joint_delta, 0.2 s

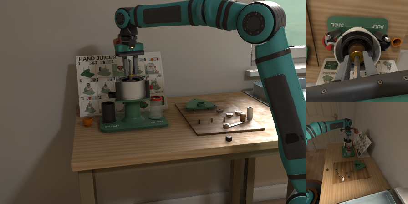R joints -36 15 78 0 86 25, 676 438 225, 0 0 -100, -18 98 0, 29. Camera -672 712 505, 92 -25 -29, -27 -96 -3

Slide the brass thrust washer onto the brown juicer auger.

R500499520500480500494
